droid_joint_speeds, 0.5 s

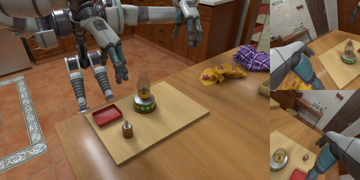R joints 161 34 -105 115 -98 69 -106, 698 14 1075, 2 0 -100, 98 18 2, 119, tips 21 -14 152, 30 130 154, 6 130 154. L joints 37 79 30 132 84 -81 43, 565 387 1059, 9 -22 -97, -100 0 -9, 119, tips 21 14 152, 30 -130 154, 6 -130 154. Torso joints 293. Base. Camera 1278 -120 1388, -77 28 -57, 38 92 -7

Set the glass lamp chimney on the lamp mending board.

[0.01, 0.00, 0.00, 0.00, 0.01, 0.00, -0.01, 0.00, 0.000, 0.000, 0.000, 0.000, 0.000, 0.000, 0.000, 0.000, 0.000, 0.29, 0.13, -0.71, -0.02, -0.08, 0.68, 0.36, 0.00, 0.000, 0.000, 0.000, 0.000, 0.000, 0.000, 0.000, 0.000, 0.000, -0.005, 0.000, 0.000, 0.000]
